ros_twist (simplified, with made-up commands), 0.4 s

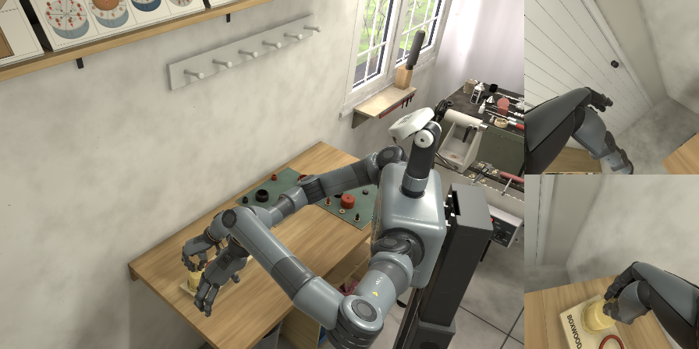R 675 96 1009, -1 0 -100, 99 16 -1, 6, tips 17 35 123, 24 56 125, 6 59 125, -14 42 57. L 507 339 1230, 0 -1 -100, -56 -83 0, 96, tips 17 13 122, 29 -106 123, 6 -107 125, -18 -107 121. Camera 236 1043 2169, 18 -78 -60, -97 -24 2

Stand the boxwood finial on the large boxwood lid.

right_twist: {linear: {x: 0.015, y: -0.046, z: 0.000}, angular: {x: 0.00, y: 0.00, z: -0.04}}
right_gripper: {position: 0.000}
right_thumb: {thumb_x: 0.000, thumb_y: 0.000, thumb_z: 0.000}
right_index: {index_x: 0.000, index_y: 0.000, index_z: 0.000}
right_middle: {middle_x: 0.000, middle_y: 0.000, middle_z: 0.000}
right_ring: {ring_x: 0.000, ring_y: 0.000, ring_z: 0.000}
left_twist: {linear: {x: 0.000, y: 0.001, z: 0.000}, angular: {x: 0.00, y: 0.00, z: 0.00}}
left_gripper: {position: 0.096}
left_thumb: {thumb_x: 0.000, thumb_y: 0.000, thumb_z: 0.000}
left_index: {index_x: 0.000, index_y: 0.000, index_z: 0.000}
left_middle: {middle_x: 0.000, middle_y: 0.000, middle_z: 0.000}
left_ring: {ring_x: 0.000, ring_y: 0.000, ring_z: 0.000}
